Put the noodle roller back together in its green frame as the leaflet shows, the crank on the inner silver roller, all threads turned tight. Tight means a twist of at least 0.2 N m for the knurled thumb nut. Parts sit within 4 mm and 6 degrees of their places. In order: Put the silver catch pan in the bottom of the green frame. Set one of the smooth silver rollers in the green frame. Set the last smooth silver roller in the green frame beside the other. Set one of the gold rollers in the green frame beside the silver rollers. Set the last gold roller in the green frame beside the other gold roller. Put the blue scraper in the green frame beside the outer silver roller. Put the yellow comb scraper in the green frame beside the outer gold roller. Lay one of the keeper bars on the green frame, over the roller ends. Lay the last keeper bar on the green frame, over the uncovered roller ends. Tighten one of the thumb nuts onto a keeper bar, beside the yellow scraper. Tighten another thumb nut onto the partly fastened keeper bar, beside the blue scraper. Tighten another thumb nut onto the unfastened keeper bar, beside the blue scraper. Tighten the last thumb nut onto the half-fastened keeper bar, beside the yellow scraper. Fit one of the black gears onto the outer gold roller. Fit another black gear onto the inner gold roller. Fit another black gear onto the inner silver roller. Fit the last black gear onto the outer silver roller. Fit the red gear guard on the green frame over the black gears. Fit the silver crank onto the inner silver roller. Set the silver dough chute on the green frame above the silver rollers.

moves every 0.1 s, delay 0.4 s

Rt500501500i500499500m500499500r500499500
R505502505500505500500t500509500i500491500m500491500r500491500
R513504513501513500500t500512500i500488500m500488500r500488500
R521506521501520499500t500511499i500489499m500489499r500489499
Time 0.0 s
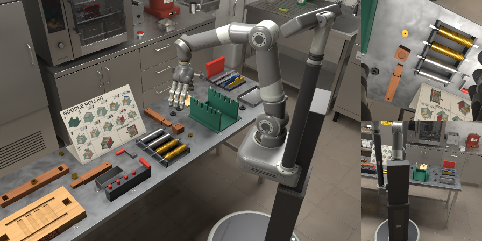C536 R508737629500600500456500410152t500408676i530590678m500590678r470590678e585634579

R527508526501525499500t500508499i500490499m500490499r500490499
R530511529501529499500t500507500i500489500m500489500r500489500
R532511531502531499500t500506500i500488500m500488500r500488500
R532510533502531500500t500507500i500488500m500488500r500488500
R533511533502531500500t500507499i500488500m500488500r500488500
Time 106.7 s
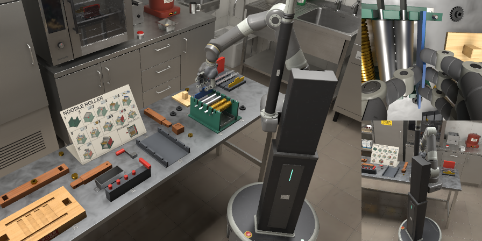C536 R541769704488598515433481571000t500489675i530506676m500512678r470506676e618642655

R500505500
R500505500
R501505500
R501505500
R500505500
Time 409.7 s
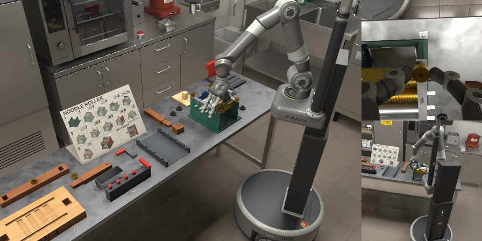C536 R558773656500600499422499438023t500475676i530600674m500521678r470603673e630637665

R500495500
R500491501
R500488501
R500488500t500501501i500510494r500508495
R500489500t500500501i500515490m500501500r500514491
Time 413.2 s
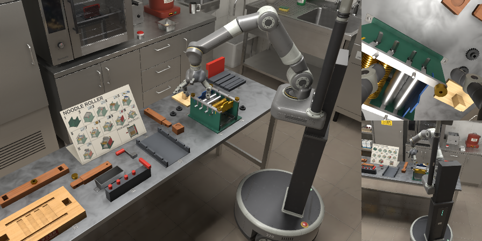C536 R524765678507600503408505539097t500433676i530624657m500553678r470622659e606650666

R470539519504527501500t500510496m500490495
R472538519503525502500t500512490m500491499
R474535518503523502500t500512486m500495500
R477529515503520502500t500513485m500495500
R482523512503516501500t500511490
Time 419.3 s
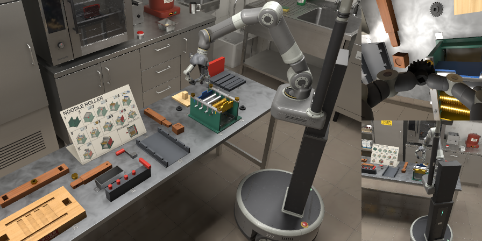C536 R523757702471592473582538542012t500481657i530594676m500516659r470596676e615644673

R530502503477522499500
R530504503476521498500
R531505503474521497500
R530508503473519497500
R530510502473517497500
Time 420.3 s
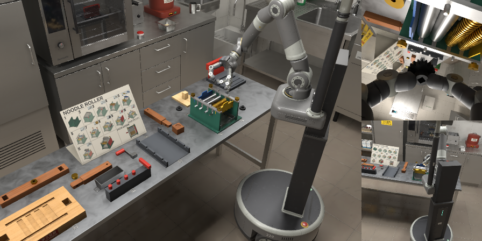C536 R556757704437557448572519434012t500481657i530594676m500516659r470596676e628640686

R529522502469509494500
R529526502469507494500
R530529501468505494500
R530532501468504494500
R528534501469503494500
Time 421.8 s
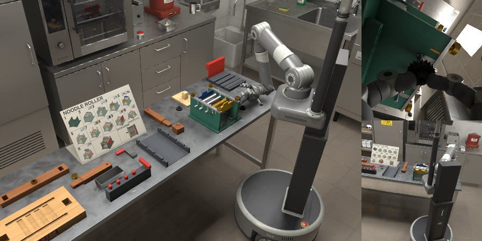C536 R593789704421493439532410470012t500481657i530594676m500516659r470596676e624698747

R497499498
R497500497
R496500497
R496500497500500501500
R496500496
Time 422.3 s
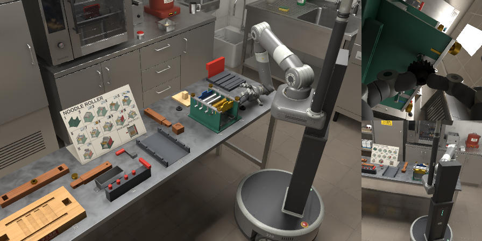C536 R592789704421493439532410470012t500481657i530594676m500516659r470596676e623698746

R496500496
R495499497
R496499497
R496500497
R496500497
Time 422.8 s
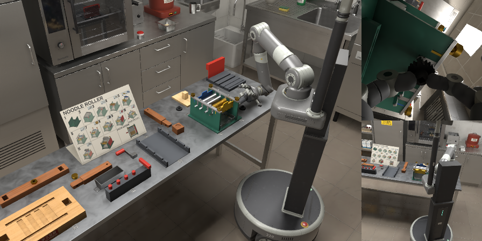C536 R590789702421492439532410470012t500481657i530594676m500516659r470596676e622698746

R496500496
R496500496
R496500496
R496500496
R496499496
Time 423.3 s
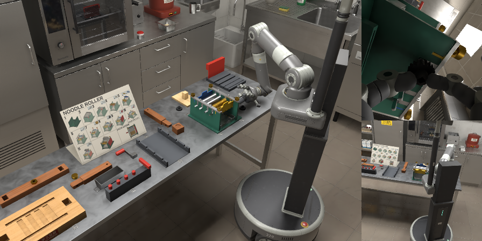C536 R588789700421492439532410470012t500481657i530594676m500516659r470596676e619698745

R496499497
R497500496
R497500496
R496500496
R496500496
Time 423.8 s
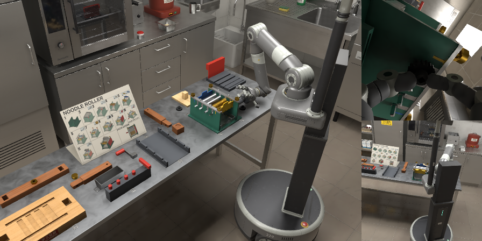C536 R586788698421492439532410470012t500481657i530594676m500516659r470596676e617698743

R497500497
hold
hold
hold
Rt500507497m500488495
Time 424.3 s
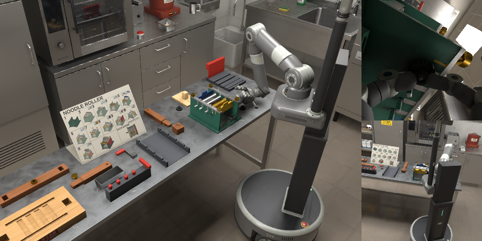C536 R584789696421492439532410470012t500481657i530594676m500516659r470596676e615698742

Rt500500499m500499500
Rt500498500m500501500
Rt500497499m500502499
Rt500497500m500503499
hold
hold
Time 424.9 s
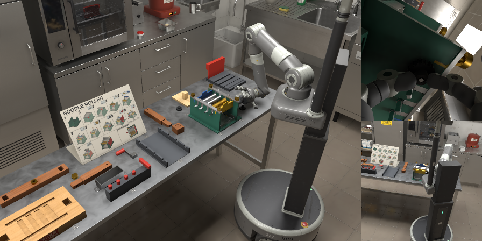C536 R583788696421492439532410470014t500480657i530594676m500517660r470596676e615698742

Ri500509496m500501500r500508496
R502500502i500519490r500517490
R507500506i500520489r500520487
R510500511503500500500t500499501i500516489m500502501r500519487
R509500515508500501500i500512491r500513490
R507501516514499501500i500509492r500508494
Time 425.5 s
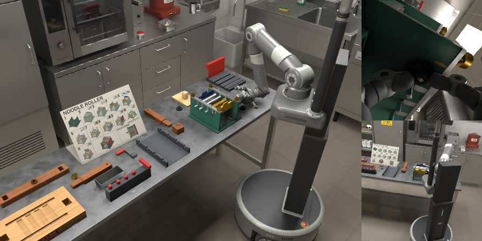C536 R583788696421492439532410470020t500477657i530596676m500520660r470597676e615698742

R504502517519497501500i500507494m500501500r500503497
R500502518524496501500r500505496
R497502519529495501500i500505496
R495502518531493502500r500503497
R495503518530491502500r500501499
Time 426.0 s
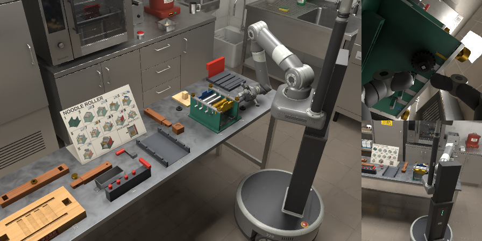C536 R588789702422498438533415460023t500476658i530622660m500522660r470621660e618694742

R495503519530490501500i500501499
R495502519530489501500
R495502518529487500500
R495503518528485500500
R494503518527483500500
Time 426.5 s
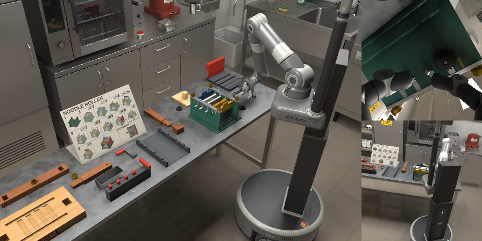C536 R586791713430533437545452425024t500475658i530625657m500523660r470625657e611676726

R495503518526482499500
R495503517525481498500
R494503517524479498500
R494504517522478497500
R494504518521477496500
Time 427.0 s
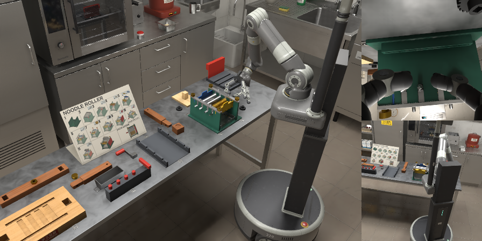C536 R584793723444561444566491425024t500475658i530625657m500523660r470625657e608666714

R495504517520475495500
R495504517519475495500
R494504517518474494500
R494505516516473493500
R494505516514474492500
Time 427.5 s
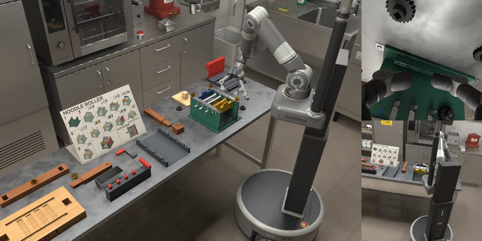C536 R581796733467584458590515459024t500475658i530625657m500523660r470625657e604661700

R495505516513475491500
R496505514511477491500
R497504511509480492500
R498503507506487495500
hold
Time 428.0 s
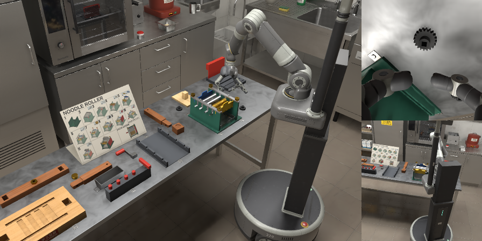C536 R579798743494597477599510513024t500475658i530625657m500523660r470625657e598662690

R501501500500499499500
hold
hold
R501502500501505500500
R501505500501509500500
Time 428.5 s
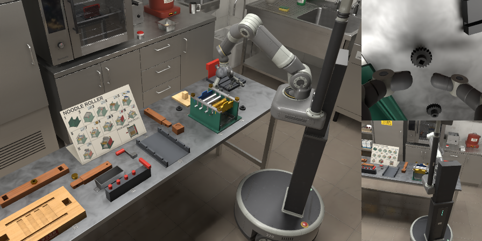C536 R577800749509599491591496542024t500475658i530625657m500523660r470625657e593665685

R501508499500512500500
R501509499500514500500
R501509500500516500500
R501510500500516500500
R501511500500514500500
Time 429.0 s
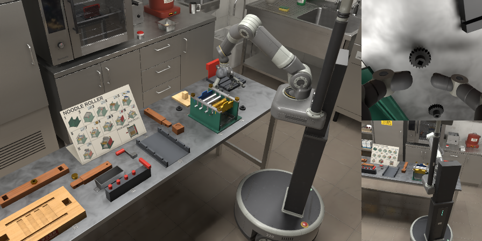C536 R578801749509599491593495536024t500475658i530625657m500523660r470625657e592666685

R501511499500512500500
R501511499500509500500
R500511500500506500500
R500510500500503500500
R500508500
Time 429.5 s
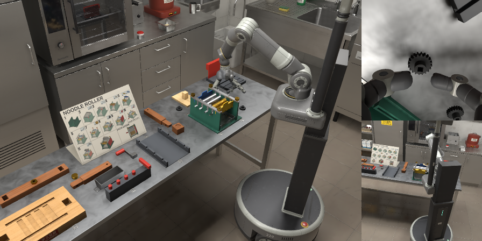C536 R578807748506599488600495508024t500475658i530625657m500523660r470625657e589671686

R500504500
hold
hold
Rt500503501m500496500
Rt500504501m500495500
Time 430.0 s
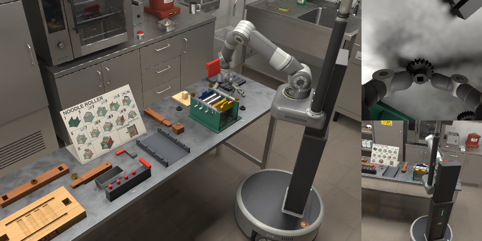C536 R578812748505599487600495498024t500476658i530625657m500523660r470625657e586675687

Rm500495500
Rt500503501m500495500
Rt500500499i500499501m500496498r500499501
Rt500505497i500496504m500487493r500495504
Rt500510493i500493506m500480487r500493506
Rt500512493i500492507m500479487r500493506
Rt500514493i500490508m500479488r500492506
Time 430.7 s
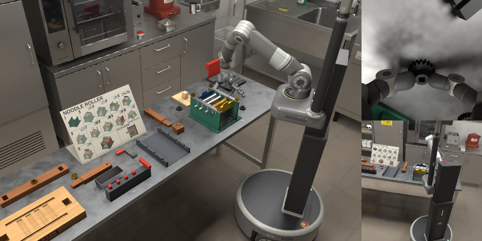C536 R578812748505599488600495498016t500479658i530625657m500518661r470625657e586675687

Rt500513494i500493505r500492506
Ri500494504r500492506
R500495500i500496503r500492505
R500491500500501500500i500495503r500492505
R500488500i500495503r500493504
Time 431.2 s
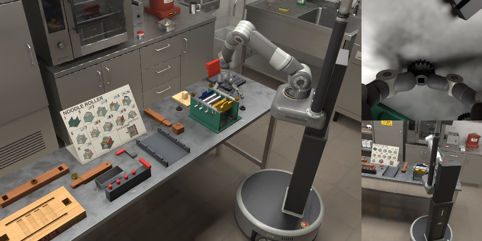C536 R578813748505599488600495498012t500480656i530614666m500516659r470615665e586675687

R500488500i500498501r500492504
R500489500i500497502
R500490500i500497502r500494503
R500493500r500494502
Ri500499500
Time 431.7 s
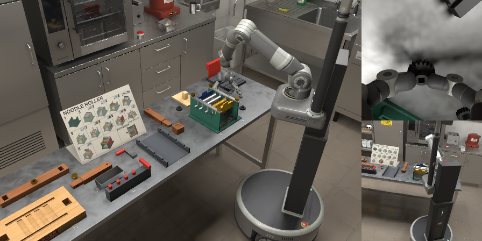C536 R578809748505599488600495497012t500481657i530605672m500516659r470604672e587673686

R500500501
hold
Ri500497501
hold
R501499498498503502500i500495502
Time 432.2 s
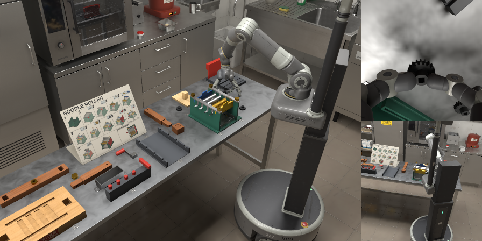C536 R578805748505599488600495497012t500481657i530602673m500516659r470594676e589670685

R502496495495509504500i500495502
R504493492492515506500
R505492489489520508500
R505492487486523509500
R506491487484524509500
R506491487483524508500
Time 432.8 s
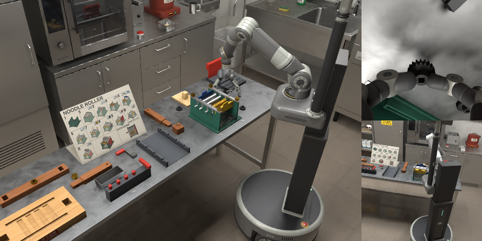C536 R578804747501599484600497491012t500481657i530598675m500516659r470594676e590669687

R506492486481524507500
R506493486479523507500
R507494486478522506500
R507495486476521505500
R506495485475520504500
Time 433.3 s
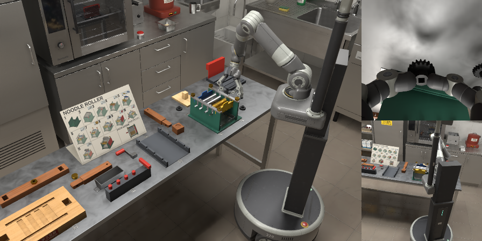C536 R581800740476590464586503450012t500481657i530596676m500516659r470594676e598665697

R506495486474518503500
R506495485473517503500
R506495485472515503500
R506496485471514502500
R505496485471512501500
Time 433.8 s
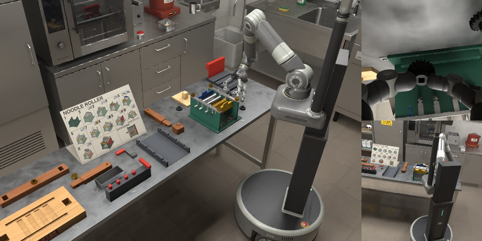C536 R583796732449568447559482421012t500481657i530596676m500516659r470594676e605668713

R505496484470510501500
R505496484470508501500
R505496485470507501500
R503496485472505501500
R501497485476503501500
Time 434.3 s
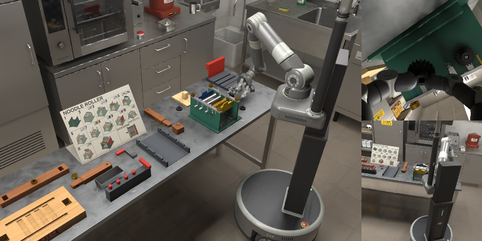C536 R586792723431535437537442427012t500481657i530596676m500516659r470594676e612679729

R498498487482502501500
R496498489489501501500
R496499492494501501500
R498500496
hold
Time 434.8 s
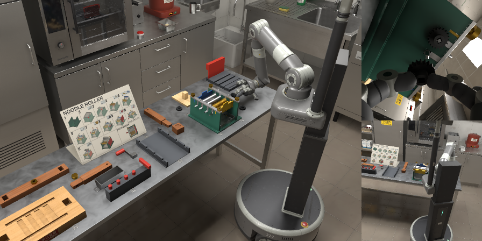C536 R588789715423501437530412462012t500481657i530596676m500516659r470594676e620693743

hold
R499500499
R498500498
R497500497
R496500496
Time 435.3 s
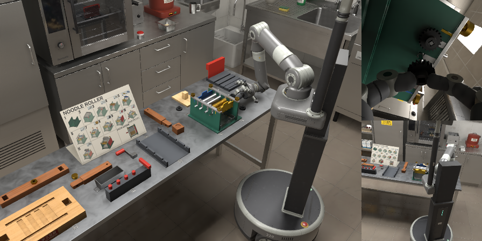C536 R586789712422493438530409472012t500481657i530596676m500516659r470594676e621697745

R496500496
R496500496
R496500496
R496500496501500501500
R496500496
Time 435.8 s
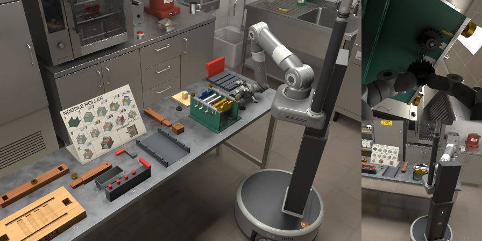C536 R585789710422493438530409472012t500481657i530596676m500516659r470594676e619697744

R496500496
R496500496
R496500496
R497500497
R497500497
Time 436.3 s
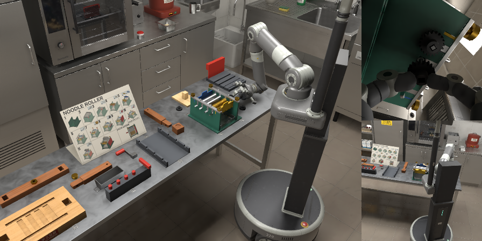C536 R583789708422493438531409471012t500481657i530596676m500516659r470594676e618697743

R496500497
R496499496
R496499495
R496500495
R496501496
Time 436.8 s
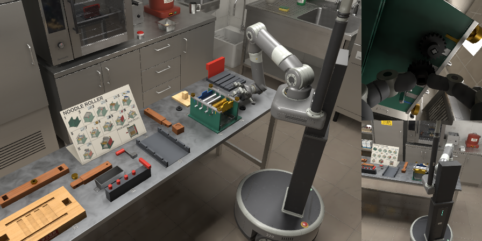C536 R581789706422493438531410471012t500481657i530596676m500516659r470594676e615697742

R496500496
R496500496
R497500496
R498500497
hold
